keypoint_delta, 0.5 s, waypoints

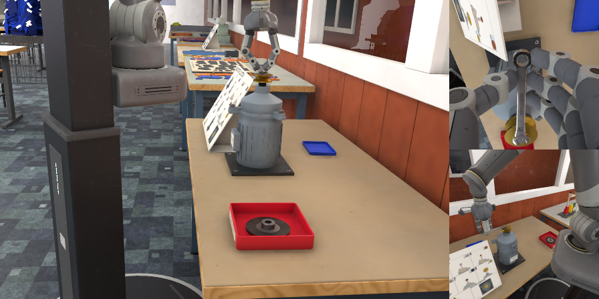R 132 167 1480, 8 100 0, 99 -8 -6, 7, tips 0 -19 175, 30 14 178, 0 12 177, -30 13 178. Base. Camera 488, 1 31 95, 100 -4 0

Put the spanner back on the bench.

R505500500510499499496499499t500517492i500490496m500492496r500489496 B500500500
